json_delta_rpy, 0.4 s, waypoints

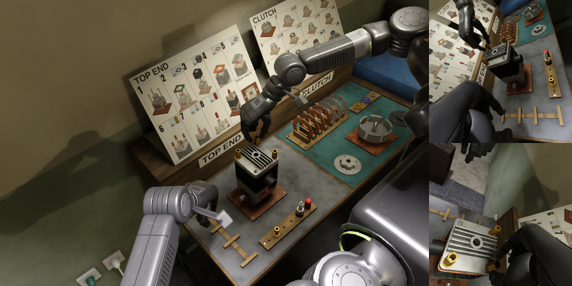R 463 -33 1083, 0 -1 -100, 35 94 -1, 10, tips 15 29 124, 15 65 125, 6 44 74, -10 41 66, -21 39 60. L 339 237 1092, 0 0 -100, -50 87 0, 13, tips 15 -27 124, 15 -67 126, 7 -43 74, -10 -40 66, -21 -39 60. Base. Camera -42 435 1787, 58 -37 -72, -62 -78 -10

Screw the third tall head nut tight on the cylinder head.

{"right": {"position": {"x": -0.1, "y": 0.7, "z": -0.5}, "rotation": {"roll": -0.1, "pitch": 0.3, "yaw": 45.1}, "grip": 0.11, "thumb": {"thumb_x": 0.3, "thumb_y": 0.6, "thumb_z": 0.0}, "index": {"index_x": -1.0, "index_y": 0.6, "index_z": -0.3}, "middle": {"middle_x": -0.1, "middle_y": 0.2, "middle_z": 0.1}, "ring": {"ring_x": -0.1, "ring_y": 0.0, "ring_z": -0.9}, "little": {"little_x": 0.3, "little_y": -0.1, "little_z": 0.1}}, "left": {"position": {"x": -0.1, "y": 0.5, "z": -0.4}, "rotation": {"roll": 0.0, "pitch": -0.1, "yaw": 0.0}, "grip": 0.14, "thumb": {"thumb_x": -0.1, "thumb_y": -0.1, "thumb_z": 0.0}, "index": {"index_x": -0.1, "index_y": 0.3, "index_z": 0.0}, "middle": {"middle_x": 0.0, "middle_y": -0.1, "middle_z": 0.2}, "ring": {"ring_x": -0.1, "ring_y": 0.1, "ring_z": -0.4}, "little": {"little_x": 0.3, "little_y": 0.0, "little_z": 0.2}}, "base": {"forward": 0.1, "left": 0.2, "turn_left": 0.0}}
